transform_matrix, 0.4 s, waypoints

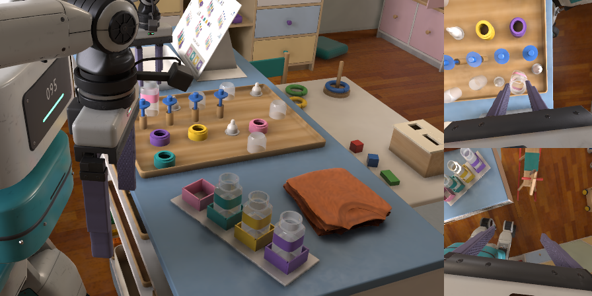R 301 -219 323, 0 0 -100, 0 -100 0, 128. L 185 660 115, 0 0 -100, -89 -46 0, 43. Base. Camera 452 -757 760, -2 85 -52, 100 6 5
right matrix: 1.000 0.000 0.001 0.301 0.000 -1.000 0.002 -0.219 0.001 -0.002 -1.000 0.323; gripper: 0.128
left matrix: 0.460 -0.888 0.000 0.185 -0.888 -0.460 -0.001 0.660 0.001 0.001 -1.000 0.115; gripper: 0.043
base: 0.000 0.000 0.000

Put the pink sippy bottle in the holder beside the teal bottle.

left matrix: 0.452 -0.892 0.000 0.188 -0.892 -0.452 0.000 0.656 0.000 0.000 -1.000 0.167; gripper: 0.033
